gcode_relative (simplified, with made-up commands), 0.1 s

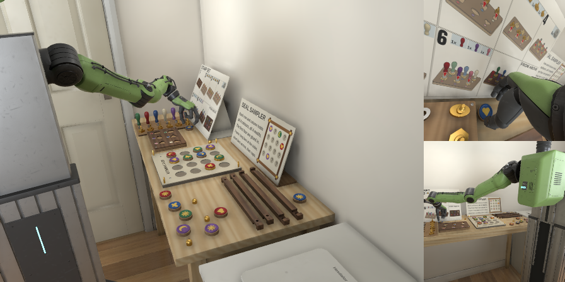R 392 -688 44, 1 -2 -100, -68 -73 1, 46, tips 15 16 125, 23 77 126, 6 77 125, -10 40 66. Base. Camera -1015 -132 561, 83 -40 -39, -46 -89 -7

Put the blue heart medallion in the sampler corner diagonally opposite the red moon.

G91 G1 X0.9 Y0.5 Z-8.5 A-0.3 B0.1 C1.4 S46.5
